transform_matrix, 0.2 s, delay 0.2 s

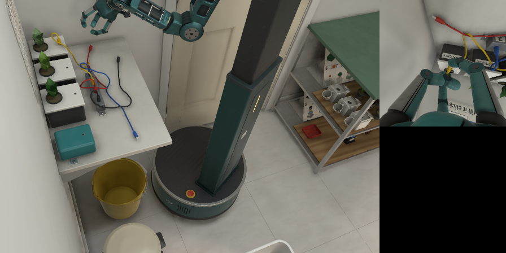R 482 260 156, 48 41 -77, -56 82 8, 30, tips 0 27 115, 19 11 152, -19 11 152. Base. Camera -451 998 1060, 30 -54 -79, -78 -61 12
matrix: -0.671 -0.562 0.484 0.482 -0.396 0.823 0.407 0.260 -0.627 0.082 -0.775 0.156; gripper: 0.030; thumb: 0.000 0.027 0.115; index: 0.019 0.011 0.152; middle: -0.019 0.011 0.152
base: 0.000 0.000 0.000

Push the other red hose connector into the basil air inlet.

matrix: -0.679 -0.578 0.453 0.508 -0.641 0.767 0.019 0.250 -0.358 -0.277 -0.892 0.092; middle: -0.018 0.011 0.152
